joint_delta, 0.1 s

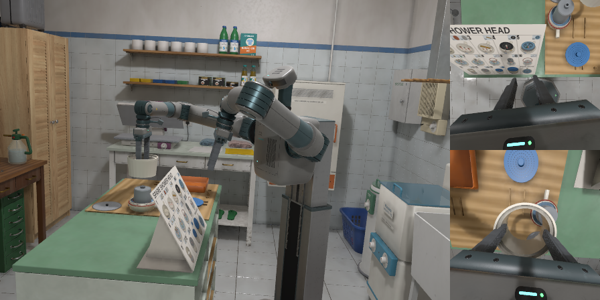R joints 104 61 -97 101 -82 95 -106, 581 -411 225, 0 0 -100, 56 83 0, 100. L joints 117 23 -90 135 -80 78 -89, 411 19 288, 22 -13 -97, -38 -92 3, 44. Torso joints 735. Base. Camera 1065 1411 640, -45 -87 -18, -89 45 5

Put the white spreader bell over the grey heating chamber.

R493436513501510496345503 L489402488456435479539500 B500500500
